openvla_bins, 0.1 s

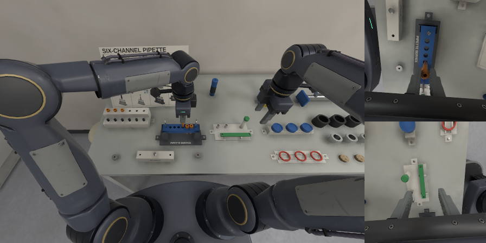R 294 -26 540, 0 56 83, 1 83 -56, 50. L 2 -15 569, 0 57 82, -1 -82 57, 15. Base. Head -6 55. Camera 1407, 0 -57 -82

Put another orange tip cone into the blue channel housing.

128 128 128 128 128 128 116 128 132 134 128 128 128 25 128 128 128 128 128
